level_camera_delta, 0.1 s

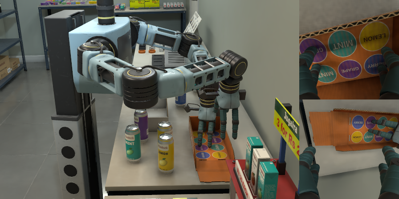R 231 524 1125, -1 96 26, -2 -26 96, 112, tips 19 -66 131, 19 66 131, -19 66 131, -19 -67 131. L 204 680 1329, 0 100 0, 26 0 97, 112, tips 19 64 131, 19 -64 131, -19 -64 131, -19 64 131. Base. Camera 699, -1 36 93, 100 3 0

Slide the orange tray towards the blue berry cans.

R500500500500500500499t500500500i500500500m500500500r500500500 L500506501t500500500i500500500m500501500 B500500500
